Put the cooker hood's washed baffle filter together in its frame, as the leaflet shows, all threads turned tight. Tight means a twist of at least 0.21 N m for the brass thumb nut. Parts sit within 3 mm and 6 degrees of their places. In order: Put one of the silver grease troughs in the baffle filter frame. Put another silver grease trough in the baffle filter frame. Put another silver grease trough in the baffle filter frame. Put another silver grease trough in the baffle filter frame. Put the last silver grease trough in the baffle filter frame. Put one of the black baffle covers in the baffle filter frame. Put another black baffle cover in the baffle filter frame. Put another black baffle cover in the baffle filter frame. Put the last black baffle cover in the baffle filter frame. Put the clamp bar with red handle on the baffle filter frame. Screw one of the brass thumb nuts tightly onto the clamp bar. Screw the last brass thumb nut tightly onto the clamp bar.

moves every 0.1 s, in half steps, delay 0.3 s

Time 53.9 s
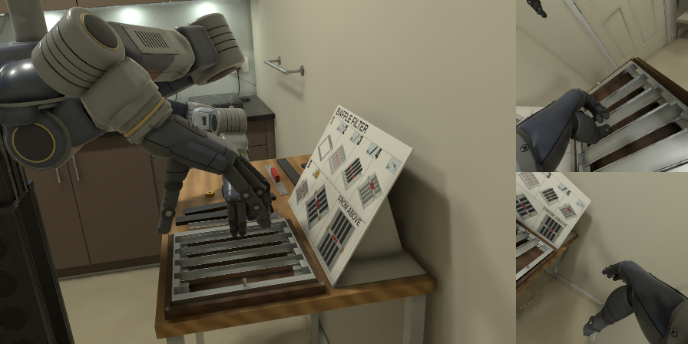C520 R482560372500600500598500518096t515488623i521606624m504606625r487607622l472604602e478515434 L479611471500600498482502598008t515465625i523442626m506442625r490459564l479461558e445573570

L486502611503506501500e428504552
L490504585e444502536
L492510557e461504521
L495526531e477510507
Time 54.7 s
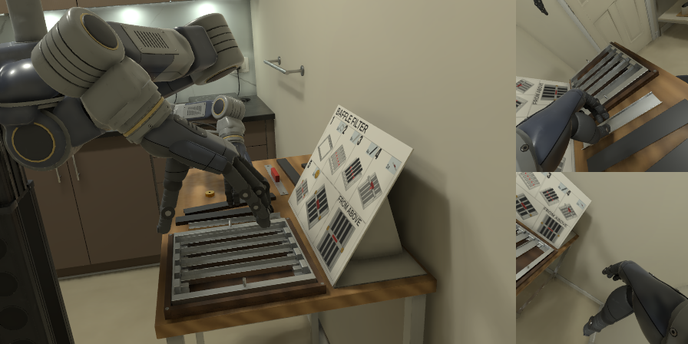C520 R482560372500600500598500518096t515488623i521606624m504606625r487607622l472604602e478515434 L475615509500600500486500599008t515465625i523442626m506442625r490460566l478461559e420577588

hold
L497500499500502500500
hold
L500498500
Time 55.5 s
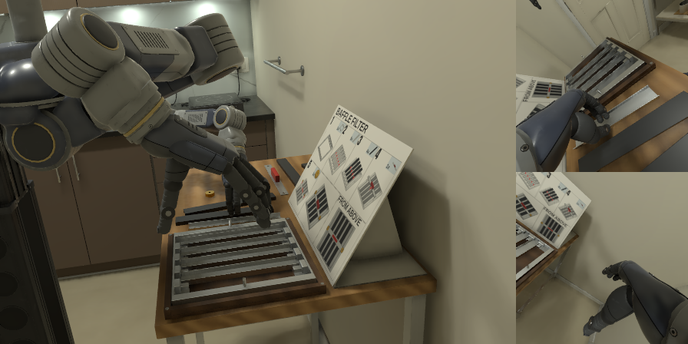C520 R482560372500600500598500518096t515488623i521606624m504606625r487607622l472604602e478515434 L475620509500600500487500599008t515465625i523442626m506442625r490460566l478461559e420579587

L498522501
L497512499
hold
Li501499500
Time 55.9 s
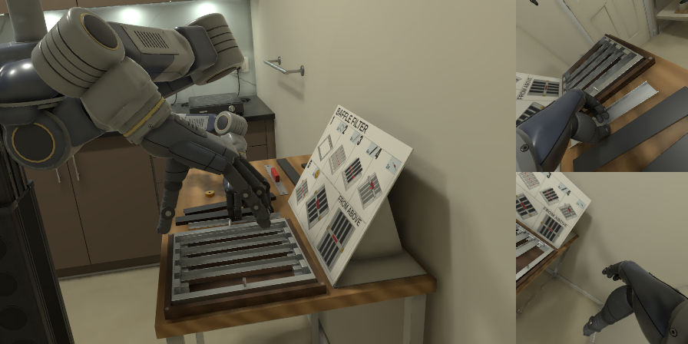C520 R482560372500600500598500518096t515488623i521606624m504606625r487607622l472604602e478515434 L475625509500600500487500599008t515465625i523442626m506442625r490460566l478461559e418582586

hold
Lt500495500i501503500m500504500
Lt500494500i500504501
Lt500496499i500504500m500504500
L496504502502500499500t500500499i500505500m500505500
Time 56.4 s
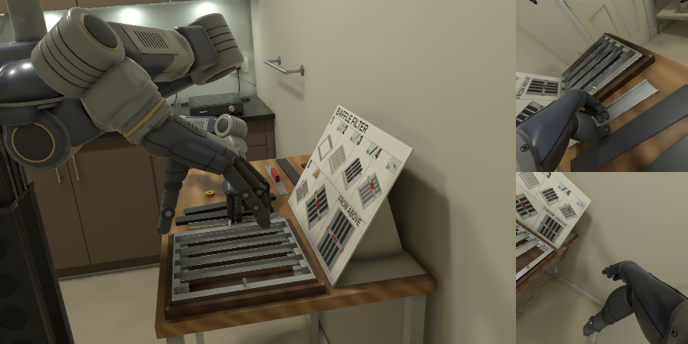C520 R482560372500600500598500518096t515488623i521606624m504606625r487607622l472604602e478515434 L475625509500600500487500599005t515464625i524444625m506444625r490460566l478461559e418582586

Lt501491497i499503498m500502499r500500499
Lt501484495i498505497m499504497r500500497l501500498
Lt502479493i498506496m499505496
Lr500500497l501499497
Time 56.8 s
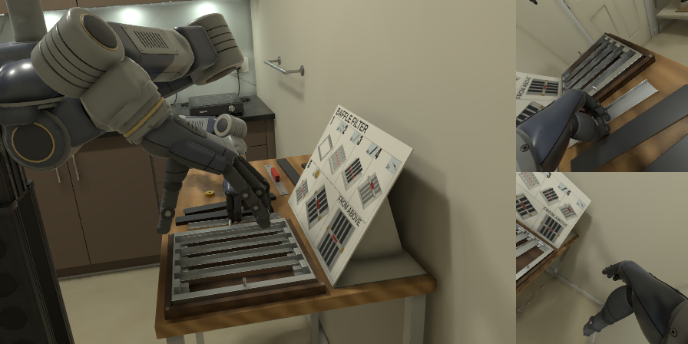C520 R482560372500600500598500518096t515488623i521606624m504606625r487607622l472604602e478515434 L475625509500600500487500599001t515464625i524448626m506449625r490460566l478461559e418582586

Lt502484494r500500497
Lm500507497r500500497l501500498
Lr500500497l500500498
L497500499
L497490499r500499497l500500498
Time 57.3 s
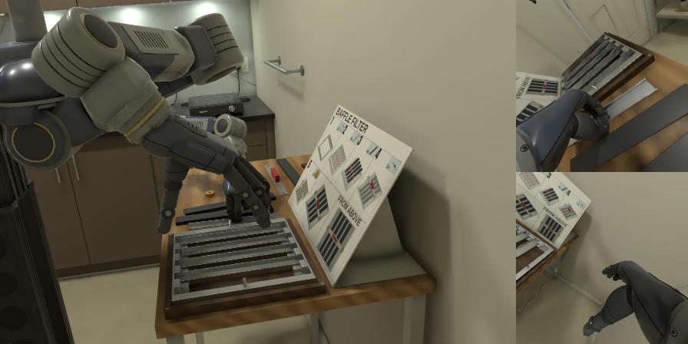C520 R482560372500600500598500518096t515488623i521606624m504606625r487607622l472604602e478515434 L475626509500600500487500599000t515460624i523448624m506448624r490460561l479460555e418582586

L499474498e512484506
L498450496m499507496r500499498l500499498e518474509
L497432490e523470507
L501434471498500501500e536472496
L505444446496500500500r500499499l500499499e550474485
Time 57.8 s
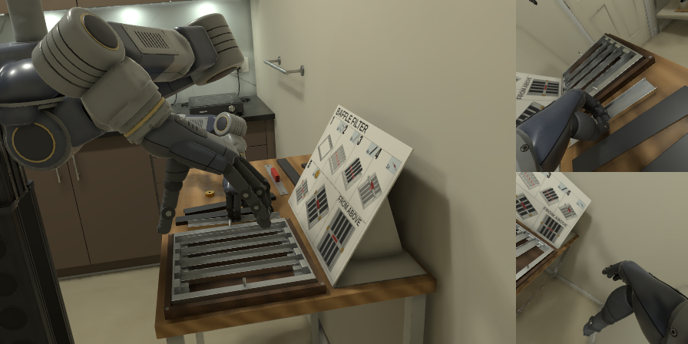C520 R482560372500600500598500518096t515488623i521606624m504606625r487607622l472604602e478515434 L475622509500600500487500599000t515459624i523447624m507447625r490460558l479460553e420579588

L509468418496498500500
L511488393495498498500
L511498379495498498500r499499499l500500499
L511498375493496499500e574496427
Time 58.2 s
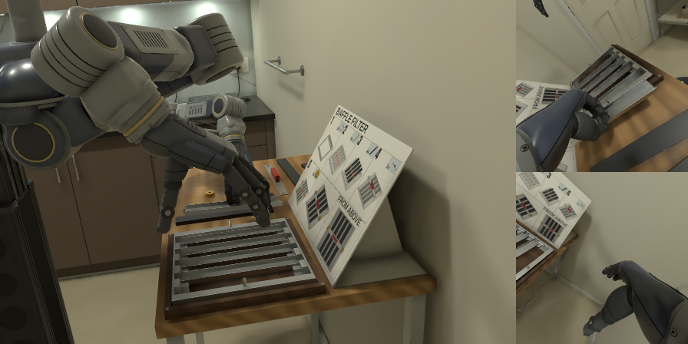C520 R481560372500600500598500518096t515488623i521606624m504606625r487607622l472604602e478515434 L476609500500600498487502599000t515459624i523447624m507448624r490459557l478459552e430574584

L513498374492496497500e568492421
L513500374494498496500e562494413
L514500376492498497500e555496407
L513500383492496497500e545496408
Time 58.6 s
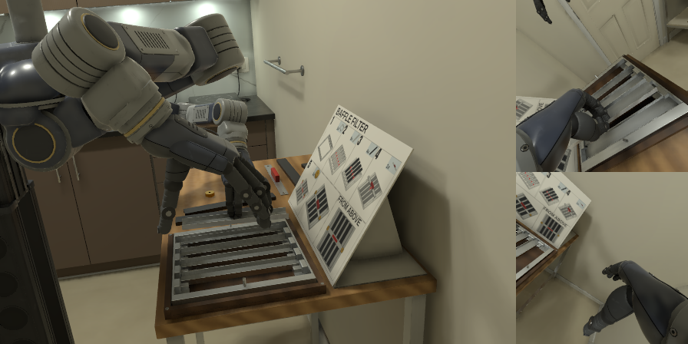C520 R482560372500600500598500518096t515488623i521606624m504606625r487607622l472604602e478515434 L479608469501600494485506599000t515459624i523447624m507448624r490458556l478458551e446573568

L509498403e532494423
L507500426495498498500e520496440
L505510455
L502520481
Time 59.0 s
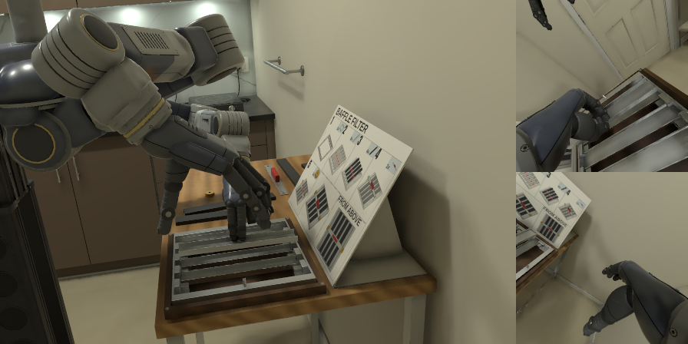C520 R482560372500600500598500518096t515488623i521606624m504606625r487607622l472604602e478515434 L482608444501600490483510598000t515459624i523447624m507448624r490458556l478458551e457571548

L500522496
L499516503499500498500
L497506504
hold
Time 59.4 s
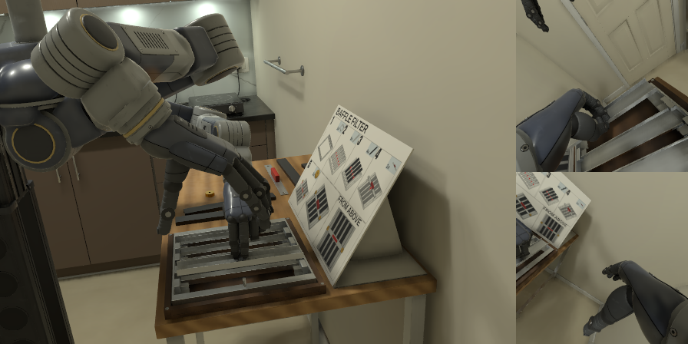C520 R482560372500600500598500518096t515488623i521606624m504606625r487607622l472604602e478515434 L483611437502599489483511598000t515459624i523447624m507448624r490458556l478458551e457573542

hold
hold
hold
hold
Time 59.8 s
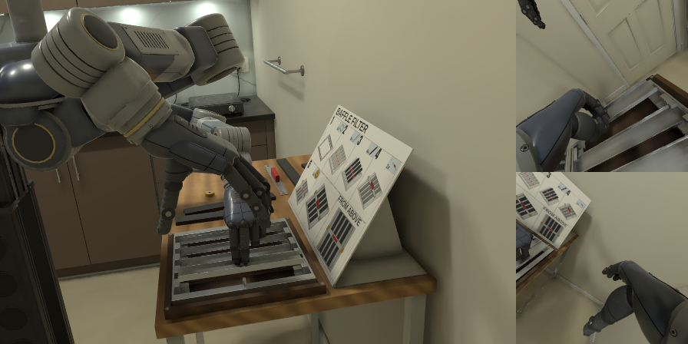C520 R482560372500600500598500518096t515488623i521606624m504606625r487607622l472604602e478515434 L483613437502599488483512598000t515459624i523447624m507448624r490458556l478458551e457573543

L497500504
hold
Lt501484494i499505499m499508496r500499500
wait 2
L498512501504502498500t501485494i498507497
L498526501506504499500
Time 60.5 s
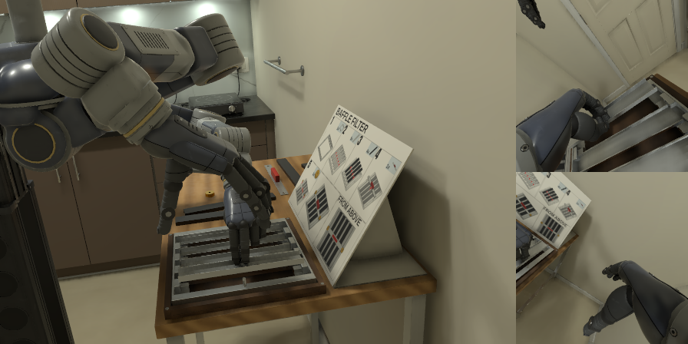C520 R482560372500600500598500518096t515488623i521606624m504606625r487607622l472604602e478515434 L483613437502599488483512598000t515459624i524446625m507448624r490457556l478458551e457573543

L498528501504504500500
L498524501
L499516498
L498508496
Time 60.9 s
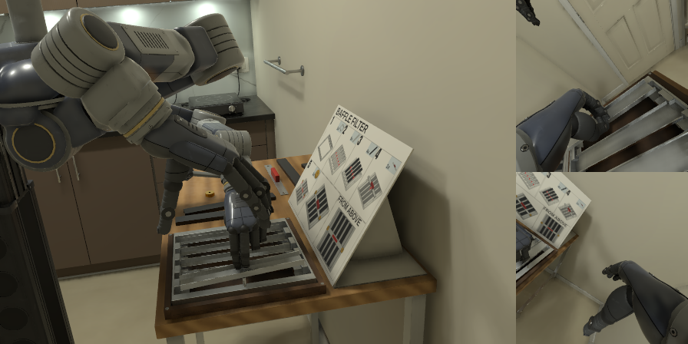C520 R482560372500600500598500518096t515488623i521606624m504606625r487607622l472604602e478515434 L483617437502600491485509598000t515459624i523447625m507448624r490457556l478458551e457574541

L498508496
L497514499
L496512502
L496508502
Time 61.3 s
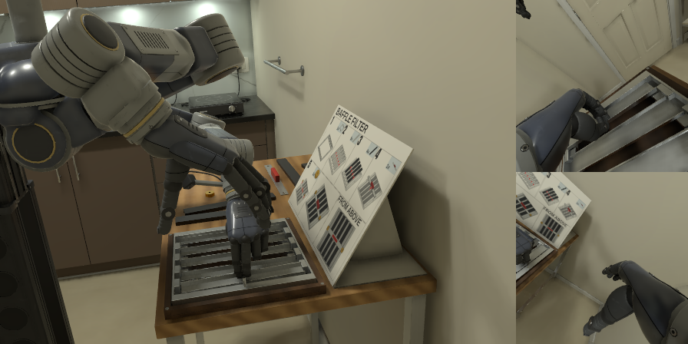C520 R482560372500600500598500518096t515488623i521606624m504606625r487607622l472604602e478515434 L483620437502600492485509599000t515459624i523447625m507447625r490457556l478458551e456576540

hold
hold
L499502503t501488496i499504499m499506497
Lt500496499i500501500m499502499e504492500
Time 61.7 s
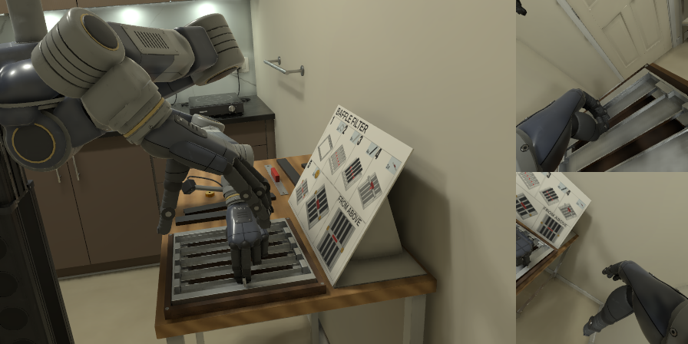C520 R482560372500600500598500518096t515488623i521606624m504606625r487607622l472604602e478515434 L483623437502600491485509599000t515459624i523447625m507447625r490457556l478458551e456577540

Lt500501500i500499500m500499500
Lt500502500i500498500m500498500
hold
hold
L499498503502500499500
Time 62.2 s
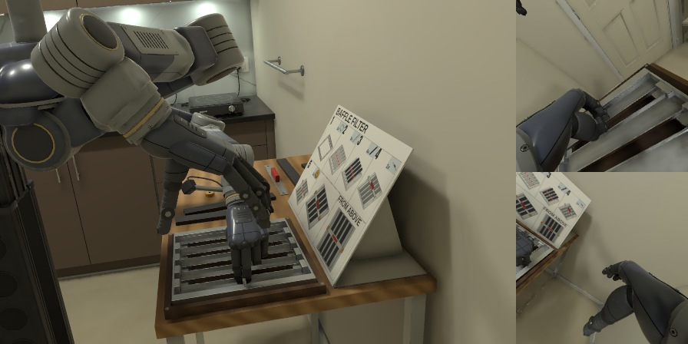C520 R482560372500600500598500518096t515488623i521606624m504606625r487607622l472604602e478515434 L483623436502600491485509599000t515461624i523446625m507446625r490457556l478458551e456576541

L499490503i500498500
L498478501
L496470502i500501500
L496470502t500501500i501500500m500499500r500501502l500501501
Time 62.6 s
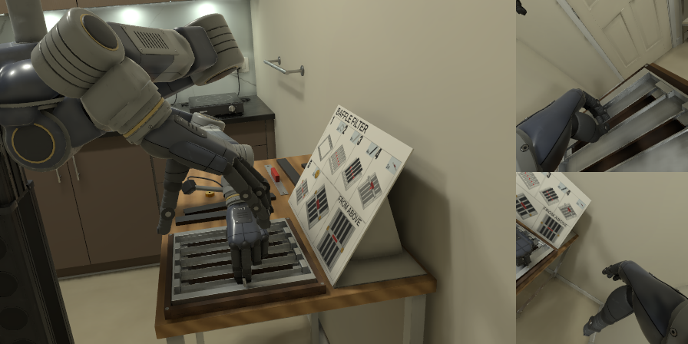C520 R482560372500600500598500518096t515488623i521606624m504606625r487607622l472604602e478515434 L483622437502600492485508599001t515461624i523445625m507445625r490457556l478458551e457575540

L498480501m500498500r500500504l501502505
Li500499500r500501504l501501504
Lt500501500r500502506l501502504
Lr500502505l501501505
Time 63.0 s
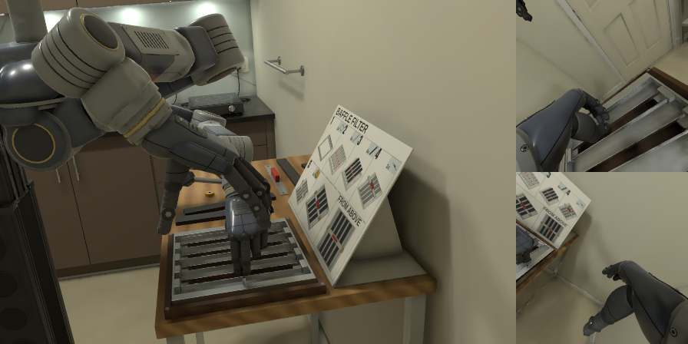C520 R482560372500600500598500518096t515488623i521606624m504606625r487607622l472604602e478515434 L483617437503600492485508599002t515462624i523445625m507445625r490458557l478459551e458573541

L496498502t500505500i500495500m499495500r500500503
L497488504t500513500i500486500m499487500r500500502
L496478506t500517500i500484500m500483500r500500502
L493472519i500487500
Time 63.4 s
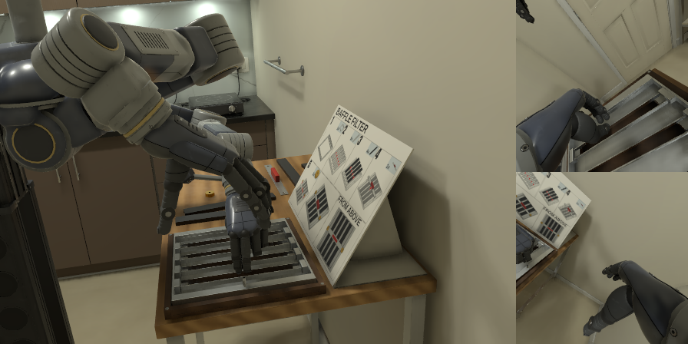C520 R482560372500600500598500518096t515488623i521606624m504606625r487607622l472604602e478515434 L483617436502600492485508599005t515464624i523443625m507442625r490459564l479461558e458573541

L489472538
L484480570503498501500e485498561
L480492598e471504583
L475498619503500501500e454510598
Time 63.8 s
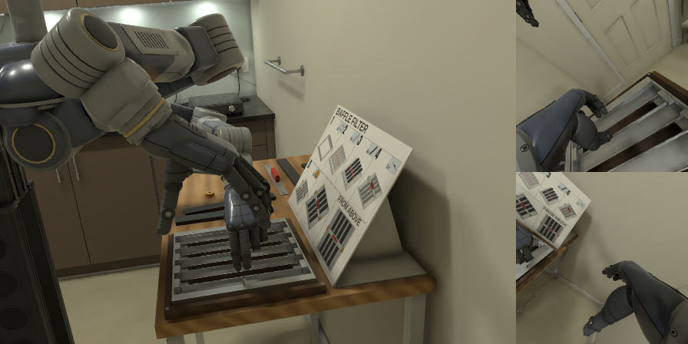C520 R482560372500600500598500518096t515488623i521606624m504606625r487607622l472604602e478515434 L483612439503600492485508599037t515479624i523428625m507427625r490459566l479461559e457572545

L472502631504500503500e438512603
L471500634505500502500e429510598
L471500634505500502500e420508592
L471500634505500502500e410506585
